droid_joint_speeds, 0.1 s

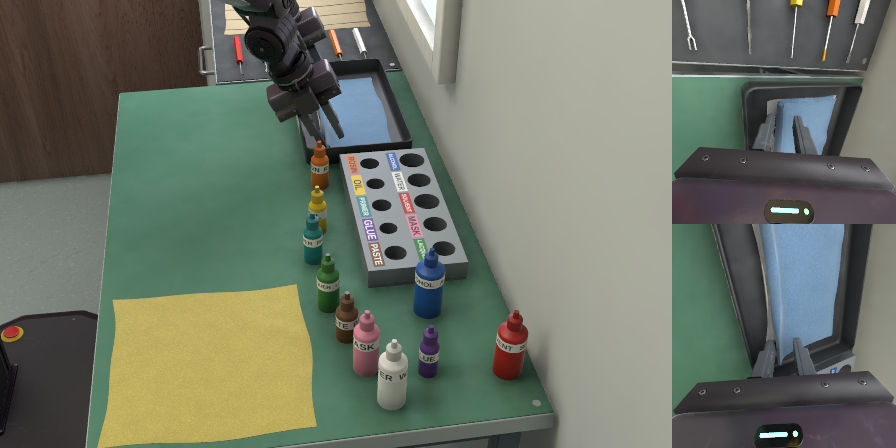R joints 80 3 -118 62 -48 -19 62, 603 1 832, 42 0 -91, 91 0 42, 24. L joints 83 34 -121 80 -37 -18 45, 603 203 832, 41 0 -91, 91 0 41, 24. Torso joints 803. Base. Camera 459 -1223 1610, 10 78 -62, 99 -13 -1

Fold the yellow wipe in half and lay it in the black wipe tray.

[0.06, 0.06, 0.05, 0.18, -0.08, -0.07, 0.08, 0.78, 0.06, 0.09, 0.01, 0.17, -0.06, -0.06, 0.03, 0.78, 0.001, 0.000, 0.000, 0.00]
